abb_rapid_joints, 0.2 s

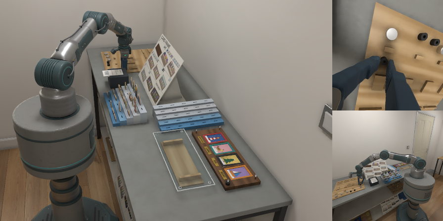R joints -65 69 52 8 50 55, 336 717 25, -3 19 -98, -10 98 19, 21. Torso joints 194. Base. Camera 289 -1388 974, 13 84 -52, 99 -14 3
MoveAbsJ [-65.0,69.1,51.5,7.7,50.3,54.5], vmax, fine, tool0;
g_MoveTo 20.6;
Set_torso [194.4];
Set_base [0.0,0.0,0.0];

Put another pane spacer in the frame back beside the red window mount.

MoveAbsJ [-64.9,69.4,51.7,7.8,49.7,54.4], vmax, fine, tool0;
